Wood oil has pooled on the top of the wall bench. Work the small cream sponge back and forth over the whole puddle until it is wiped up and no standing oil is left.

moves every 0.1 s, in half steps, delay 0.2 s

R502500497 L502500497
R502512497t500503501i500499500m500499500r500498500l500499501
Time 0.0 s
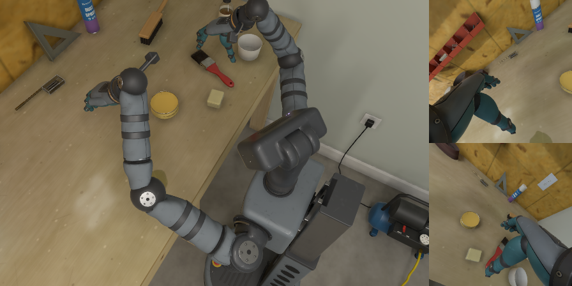C559 R510710455500600500412500547096t515488623i521606624m504606625r487607622l472604602e569714454 L441707396500600500588500453096t515512623i521394624m504394625r487393622l472396602e471700332

R501532498t500508502i500496501m500498500r500496500l500498501e524514503
R500558500t500501500i500497501m500499500r500497500l500498501e545526503
R503580499500498500500t500509502i500493502m500496500r500497500l500498501
R503592499t500499500i500498500m500497500l500501500
R502596501500498500500t500503501i500499500m500499500r500496500l500497502 L500500496
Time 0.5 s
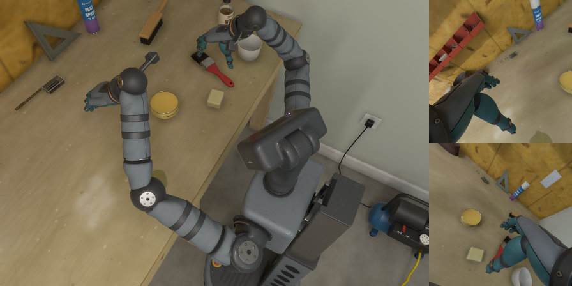C559 R510720456500600500412500547096t515493624i521602625m504605625r488603622l472602603e575718454 L442707396500600500588500453096t515512623i521394624m504394625r487393622l472396602e471700332

R500596500t500509501i500497500m500499500r500497500
R501594498501498503500t500501500i499500500r500497500l500498501
R503582499t500506501i500495501m500496500r500498500l500498501
R502566501t500496498i500499499m500497500r500498500l500498501
R500548500500498500500t500499499i500497499m500495500r500497500l500498501
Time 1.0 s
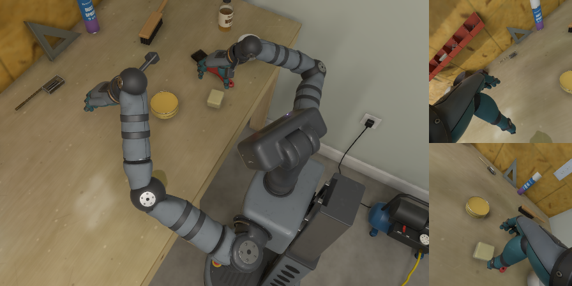C559 R510747456500600500411500545086t515499626i521598626m504602625r488598622l472599605e590727453 L441707396500600500588500453096t515512623i521394624m504394625r487393622l472396602e471700332

R501532498t500499498i500499499m500495500
R502516497t500507501i500497501
Rt500501500i501500500
Rt500499500i500501500
hold
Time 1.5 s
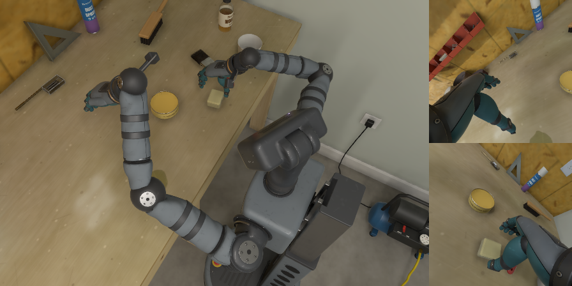C559 R510757457500600500410500545077t515502625i521594626m504595625r488595622l472596606e596729451 L441707396500600500588500453096t515512623i521394624m504394625r487393622l472396602e471700332

hold
Rt500499500
hold
R500498496
hold
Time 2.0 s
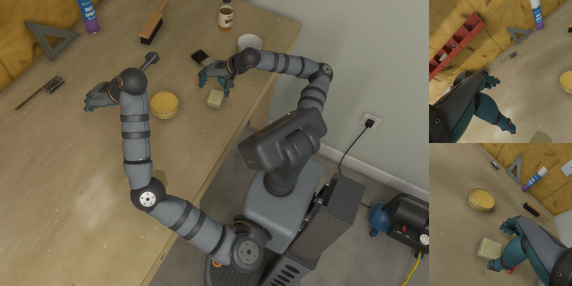C559 R510757457500600500410500545081t515499625i521595625m504595625r488595622l472596606e596729451 L441707396500600500588500453096t515512623i521394624m504394625r487393622l472396602e471700332

hold
R501502498t500499500
R501524498t500501500i500499500r500498500l500498501
R503548499t500507501i500496501m500498500r500496500l500496501
R503550499t500504500i500496500m500496500
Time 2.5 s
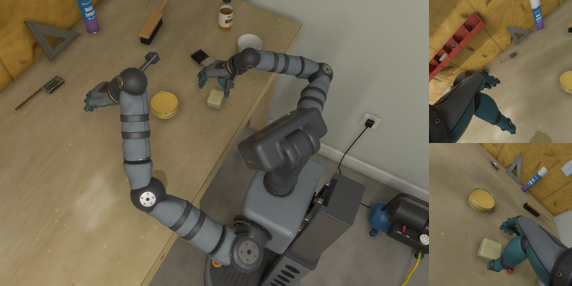C559 R510758457500600500410500545081t515499625i521595625m504595625r488595622l472596607e596729451 L441707396500600500588500453096t515512623i521394624m504394625r487393622l472396602e471700332

R503540499i500496500m500495500r500496500l500497501
R501528498t500501499m500496500
R501520498t500499500i500501500m500499500
Rt500508500i500496500m500498500
Rt500502500i501500500m500499500
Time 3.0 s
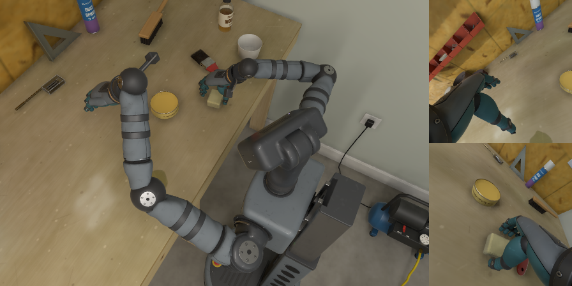C559 R510769457500600500410500544072t515503625i521590626m504590625r488590622l472591608e599729449 L441707396500600500588500453096t515512623i521394624m504394625r487393622l472396602e471700332

Rt500509500i500496500m500497500
Rt500499500i500499500r500498500l500495501
Rt500505500i500493500m500493500r500492500l500490501
Rt500508500i500490500m500488500r500488500l500486500
Rt500510500i500489500m500488500r500488500l500489500
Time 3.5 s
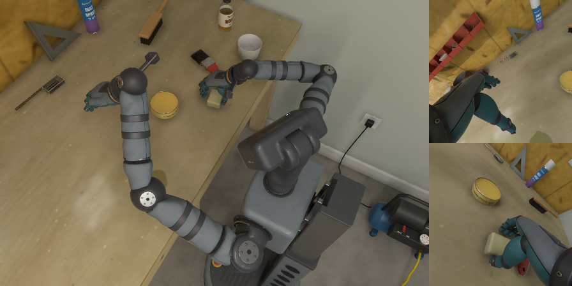C559 R510770457500600500410500545062t515509625i521587626m504586625r488588622l472588609e599729449 L441707396500600500588500453096t515512623i521394624m504394625r487393622l472396602e471700332

Rt500510500i500489500m500490500r500489500l500496500
R500500496t500508500i500494500m500495500r500495500l500497500
Rt500504500i500495500m500496500r500495500
Rt499502499i500498499m500499499l500497500
R501500498t500510498i500493499m500496499r500492500l500493500
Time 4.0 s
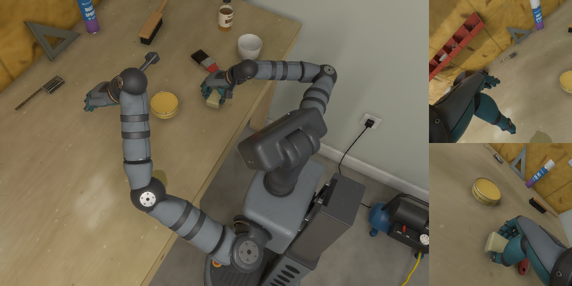C559 R510770457500600500410500545040t516518625i521573626m504573626r488574622l472574609e599729449 L441707396500600500588500453096t515512623i521394624m504394625r487393622l472396602e471700332

Rt501519496i500489498m500494499
Rt501523494i500487497m500493498
Rt500519496m500494499r500495499l501498500
Rt500510498i500494499r500495499l501497500
Rt499504500i500497500m500498500
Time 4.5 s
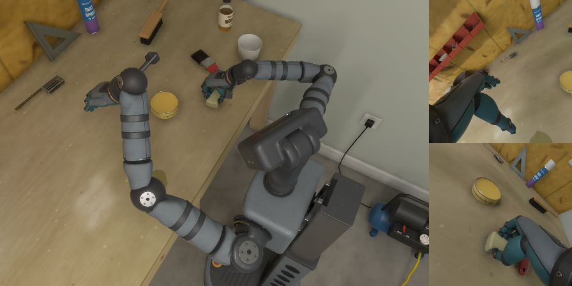C559 R510770457500600500410500545023t517528623i521565625m504568625r487567622l472567609e599729449 L441707396500600500588500453096t515512623i521394624m504394625r487393622l472396602e471700332

Rt499502500m500498500r500495500l500497500
Rt499502500r500495500
Rt499502500i500497500l500498500
hold
Rt499503499l500499500
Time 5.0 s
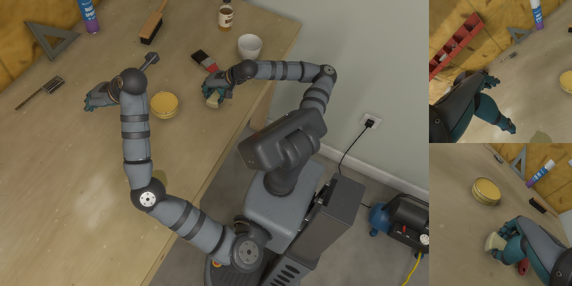C559 R510770457500600500410500545026t517525625i521566625m504567625r487563622l473563609e599729449 L441707396500600500588500453096t515512623i521394624m504394625r487393622l472396602e471700332

Rm500498500r501496499l500499500
R500488496
R498468492500496500500t499505499
R486446480500492500500
R471430462500490500500t499505500i500498500
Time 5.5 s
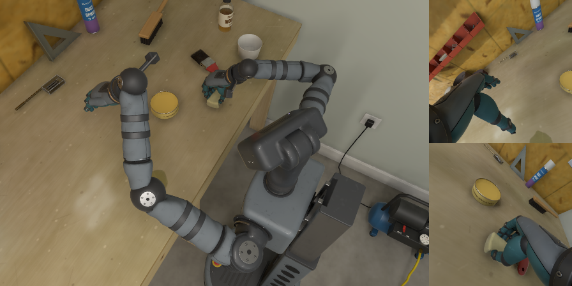C559 R510768457500600500410500544029t517522625i521565626m504566625r488562622l473562609e599729449 L441707396500600500588500453096t515512623i521394624m504394625r487393622l472396602e471700332

R456440441500488500500
R445466425500486500500e420496525 Le502500504
R438486416500486500500t499506499m500498500l500499500e412494519
R436496415502488501500i500497499e406498514
R437500414500488500500t499507499r500497499e401498506
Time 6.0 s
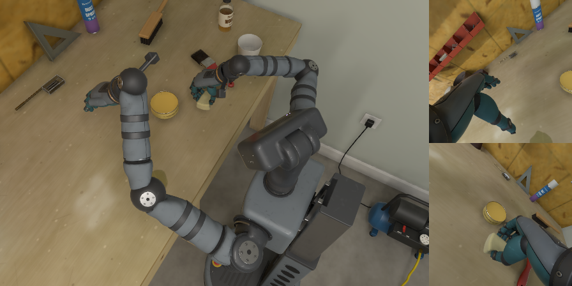C559 R499755442500600500406500534030t516521625i521566626m504566625r488561622l473561609e585729454 L441707396500600500588500453096t515512623i521394624m504394625r487393622l472396602e471700332

R437500414500486500500e399496498
R435498414499486502500e401492490
R436500415499486502500
R437498414500488500500
R437500414500488500500
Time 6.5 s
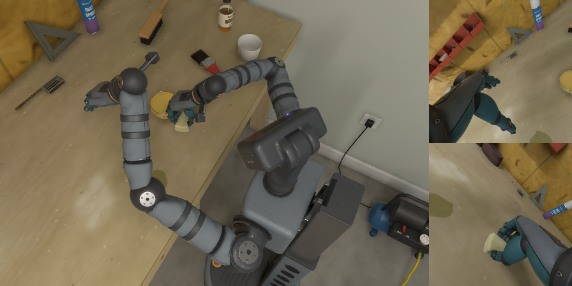C559 R481755419500600500402500522029t516521625i521565626m504566626r487561622l472561609e558727455 L441707396500600500588500453096t515512623i521394624m504394625r487393622l472396602e471700332

R437502414501486503500
R436508415501486503500
R439522419499488502500
R443540424499488502500e439514454
R455548436499488502500
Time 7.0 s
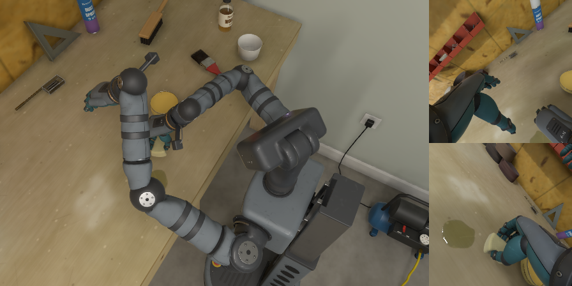C559 R463757395500600500400500509029t516521625i521565626m504566626r487561622l472561609e532726444 L441707396500600500588500453096t515512623i521394624m504394625r487393622l472396602e471700332

R469544454499490502500
R483530474
R493512491
R501502498500498500500
hold
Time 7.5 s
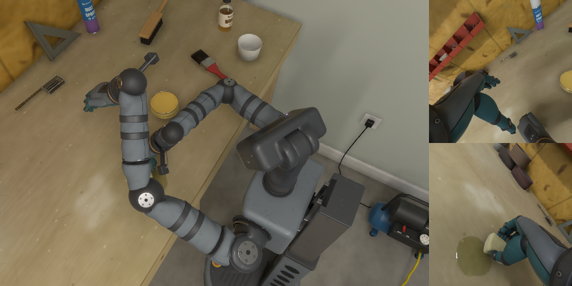C559 R454767382500600500400500501029t516521625i521565626m504566626r487561622l472561609e520730434 L441707395500600500588500453096t515512623i521394624m504394625r487393622l472396602e471700331

hold
R502516501
R501530498
R502522480
R503510460
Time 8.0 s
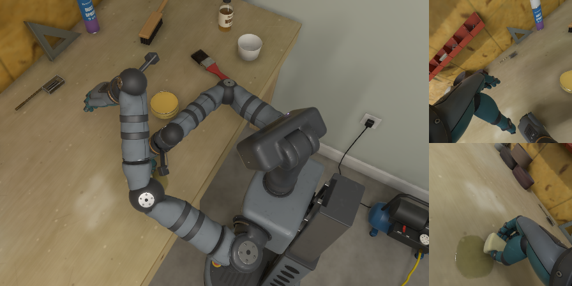C559 R454768382500600500400500500029t516521625i521565626m504566626r487561622l472561609e520732434 L441707395500600500588500453096t515512623i521394624m504394625r487393622l472396602e471700331

R502506434500500500500t499506499
R501504417
R504504423e464492451
R509504445
R514502488
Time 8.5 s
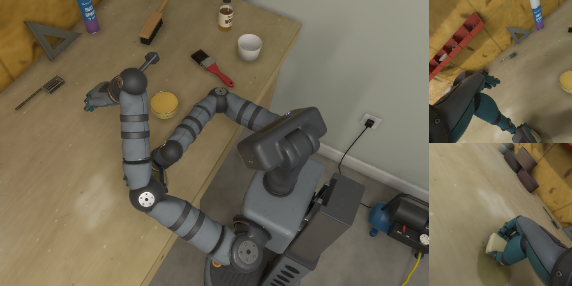C559 R454771368500600500400500501029t515521625i521565626m504566626r487561622l472561609e514733426 L441707396500600500588500453096t515512623i521394624m504394625r487393622l472396602e471700331

R516502528
R517502561
R516502582
R516504575
R516504551
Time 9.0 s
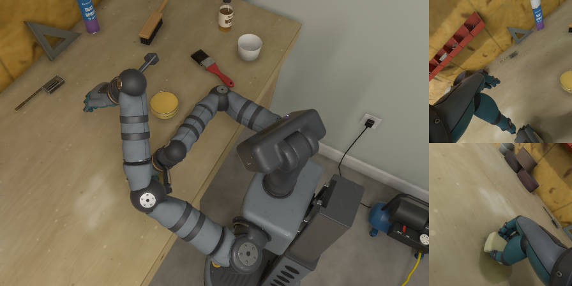C559 R456771372499600500400499500029t517521625i522565626m504566626r487561622l472561609e515732428 L441707395500600500588500453096t515512623i521394624m504394625r487393622l472396602e472700332

R517502510
R515502472
R513504435
R514504418
R515502425e466492456
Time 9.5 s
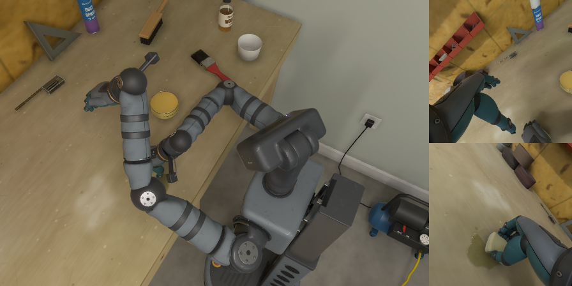C559 R459771376499600500400499501029t516521625i521565626m504566626r487561622l472561609e521733434 L441707396500600500588500453096t515512623i521394624m504394625r487393622l472396602e472700332

R513502447
R514502488
R516504528
R519504562
R519502581
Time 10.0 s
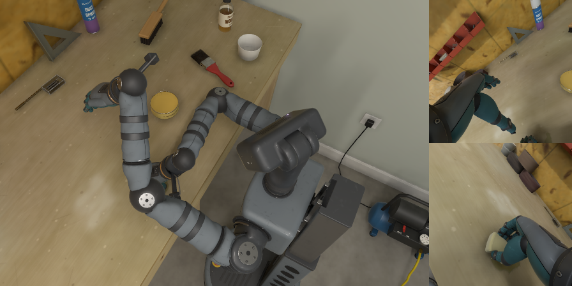C559 R463771365499600500400499500029t516521625i522565626m504566626r487561622l472561609e514732425 L441707395500600500588500453096t515512623i521394624m504394625r487393622l472396602e471700332

R517502573
R516502551
R515504509
R514504469
R513504435
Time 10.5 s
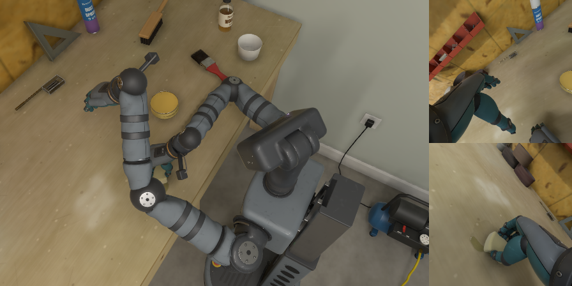C559 R466771380499600500400499500029t517521625i522565626m504566626r487561622l472561609e525733438 L441707396500600500588500453096t515512623i521394624m504394625r487393622l472396602e471700332

R514502418e452490448
R515502425
R513502447
R514502488
R513502529
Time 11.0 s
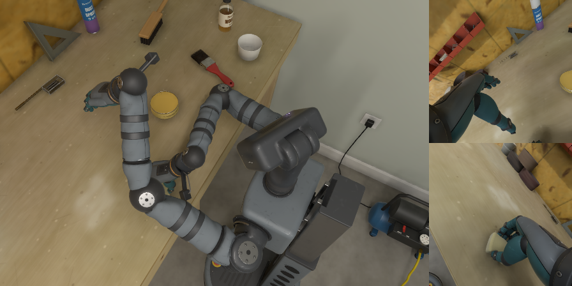C559 R469771365500600500400500501029t515521625i521565626m504566626r487561622l472561609e516732429 L441707395500600500588500453096t515512623i521394624m504394625r487393622l472396602e471700332

R510504562
R507502581
R507502574
R507500555
R506480534
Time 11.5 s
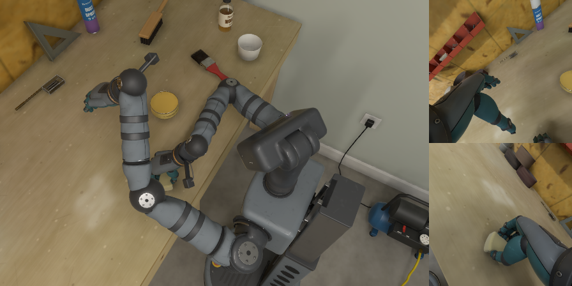C559 R471771374500600500400500500029t517521625i522565626m504566626r487561622l472561609e522733436 L441707395500600500588500453096t515512623i521394624m504394625r487393622l472396602e471700331

R508458521
R516442528
R524436538
R526448541
R524468538
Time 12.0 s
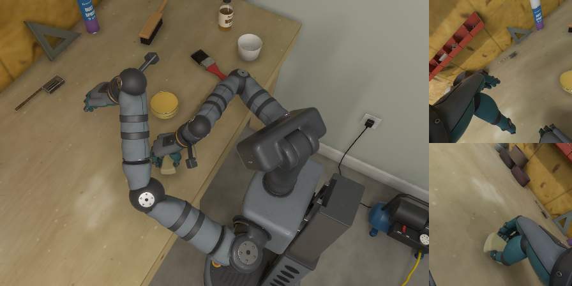C559 R473761387500600500400500501029t517521625i522565626m504566626r487561622l472561609e530730443 L441707396500600500588500453096t515512623i521394624m504394625r487393622l472396602e471700332

R514486520
R504496505
Re501492498
hold
hold
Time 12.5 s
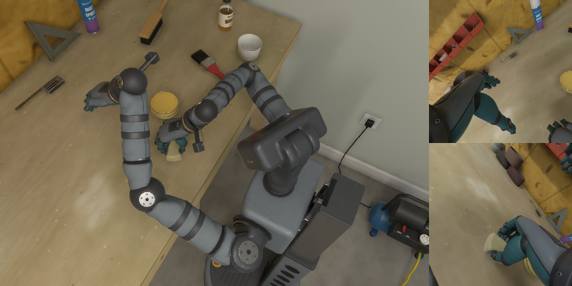C559 R477755393500600500400500500029t516521625i522565626m504566626r487561622l472561609e537726447 L441707396500600500588500453096t515512623i521394624m504394625r487393622l472396602e471700332

R511500516500504500500
R523502539500508500500
R536504561500512500500
R544506575500514500500
R547506582500516500500
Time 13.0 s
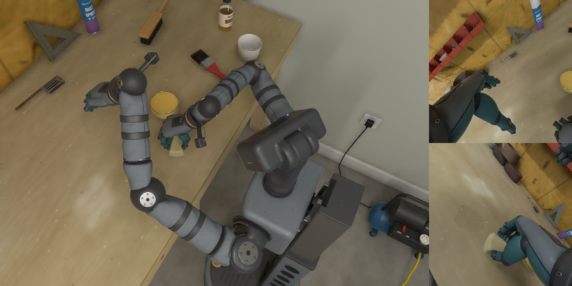C559 R480756399500600500400500505029t516521625i522565626m504566626r487561622l472561609e542726449 L441707396500600500588500453096t515512623i521394624m504394625r487393622l472396602e472700332

R546506583500516500500
R544506582503516499500
R545506581501516498500
R545506581501516498500
R546506583500516500500
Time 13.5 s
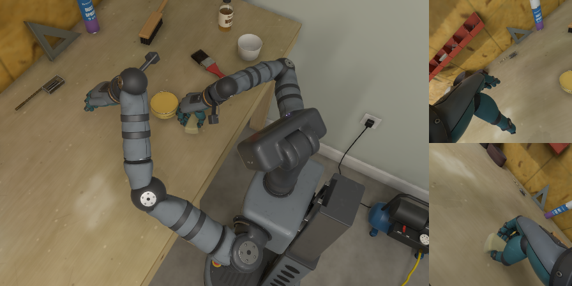C559 R492758423500600500402500520029t516521625i522565626m504566626r487561622l472561609e566730456 L442707396500600500588500453096t515512623i521394624m504394625r487393622l472396602e472700332

R547504582500516500500
R545508581503518499500
R543520577503516499500
R540532570500516500500
R527540549500514500500
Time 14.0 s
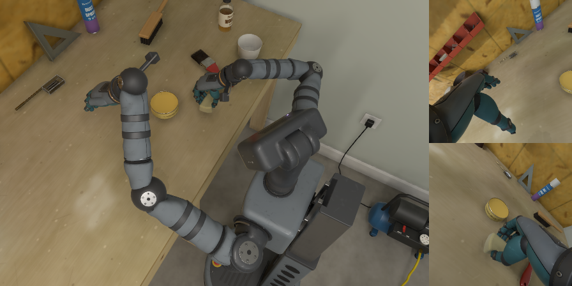C559 R504760447500600500406500535029t516521625i522565626m504566626r487561622l472561609e589730453 L442707396500600500588500453096t515512623i521394624m504394625r487393622l472396602e472700332

R515540525503510499500
R507530511502506501500
R503520502500504500500
R503510499
hold
